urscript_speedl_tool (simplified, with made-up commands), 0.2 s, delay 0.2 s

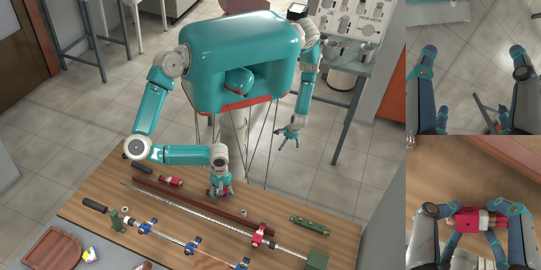R 58 1192 887, 7 100 0, -71 5 70, 55, tips 0 -33 123, 35 0 123, 0 35 123, -35 0 123. L 436 1444 1422, -12 94 31, -83 -27 49, 126, tips 0 73 123, 73 0 123, 0 -73 123, -73 0 123. Base. Camera 2032, -1 70 71, 100 1 0

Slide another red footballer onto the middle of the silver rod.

right: speedl(in_tool([0.000, 0.000, 0.000, 0.00, 0.00, 0.00]), a=5)
right: rq_move(173)
right: set_thumb([0.000, 0.007, 0.000])
right: set_index([-0.015, 0.000, 0.000])
right: set_middle([0.000, -0.014, 0.000])
right: set_ring([0.011, 0.000, 0.000])
left: speedl(in_tool([0.000, 0.000, 0.000, 0.00, 0.00, 0.00]), a=5)
left: rq_move(0)
left: set_thumb([0.000, 0.000, 0.000])
left: set_index([0.000, 0.000, 0.000])
left: set_middle([0.000, 0.000, 0.000])
left: set_ring([0.000, 0.000, 0.000])
set_base([0.000, 0.000, 0.00])
